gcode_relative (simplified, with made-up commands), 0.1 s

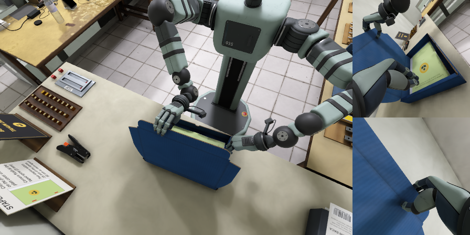R 668 -59 1094, 95 -2 -31, 31 0 95, 25, tips 13 21 104, 17 58 105, 4 58 105, -11 57 102. L 539 156 916, 10 -20 -97, -41 89 -22, 0, tips 12 -34 105, 18 -41 105, 3 -41 105, -10 -42 102. Base. Camera 832 115 1606, -39 -28 -87, -48 87 -6

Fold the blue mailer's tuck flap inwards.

T1 G91 G1 X-0.3 Y-0.1 Z1.2 A0.0 B0.0 C0.0 S23.7
T2 G91 G1 X1.3 Y-1.5 Z-2.0 A0.4 B0.3 C-1.0 S0.0
